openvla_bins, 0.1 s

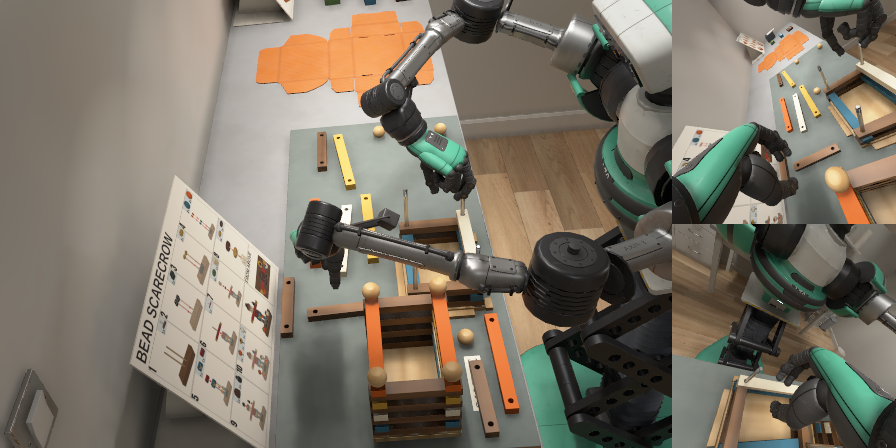R 205 -64 1330, 11 73 67, 93 16 -32, 29, tips 15 25 125, 24 69 125, 6 69 126, -10 40 64, -20 35 60. L -6 79 1196, 11 73 67, 18 65 -74, 31, tips 15 -24 125, 24 -70 126, 6 -70 125, -9 -40 65, -21 -39 59. Base. Camera 1886, -10 -74 -67

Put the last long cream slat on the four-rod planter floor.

118 119 138 130 146 144 81 128 128 128 128 128 128 128 128 128 128 128 128 128 128 128 128 128 128 128 128 128 83 128 128 128 128 128 128 128 128 128 128 128 128 128 128 128 128 128 128
